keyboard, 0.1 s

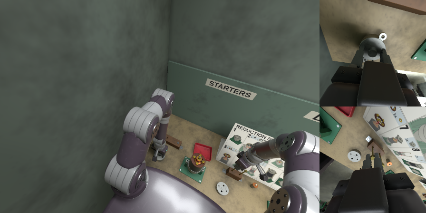R 448 784 227, 0 100 1, 90 -1 45, 12. L -2 883 341, 0 100 -1, 87 0 -49, 48. Base. Camera 927, 0 75 66, 100 0 0

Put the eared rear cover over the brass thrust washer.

R> x12 L> x40
